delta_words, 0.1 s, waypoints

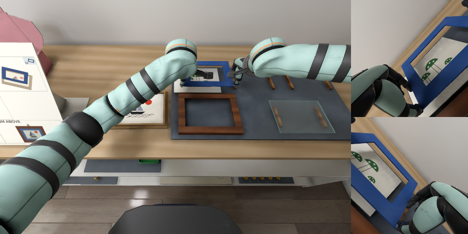R 214 431 412, 1 100 2, 1 -2 100, 16, tips 13 19 104, 13 60 105, 5 36 62. L 26 432 411, 0 100 2, 0 2 -100, 16, tips 11 -19 104, 13 -60 105, 5 -36 61. Base. Head 0 46. Camera 1255, 0 86 51, 100 0 0

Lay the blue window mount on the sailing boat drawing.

R left 1 tipleft 1 close 1t504501500i500499500m500500501 L right 3 tipaway 0 close 1t502500500i501501500m500500500 B500509501 E502500
